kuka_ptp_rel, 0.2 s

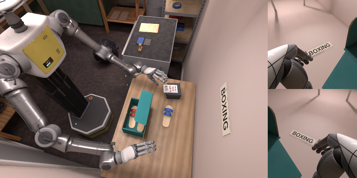R joints 43 38 -52 48 33 38 29, 866 -294 252, 76 48 -44, 37 24 90, 104, tips 9 -10 133, 25 112 135, 6 113 135, -11 114 131. L joints 28 16 -21 77 30 4 -5, 831 146 253, 82 -36 -44, -41 17 -90, 104, tips 9 10 133, 25 -113 135, 7 -113 136, -11 -113 132. Torso joints 927. Base. Camera 882 -419 1083, -22 47 -85, 94 33 -6

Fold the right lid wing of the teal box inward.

R: PTP_REL {A1 1.82, A2 -1.79, A3 -1.25, A4 -3.41, A5 0.25, A6 0.93, A7 0.48}
L: PTP_REL {A1 1.75, A2 -0.56, A3 -0.50, A4 -2.69, A5 0.44, A6 0.97, A7 -0.20}
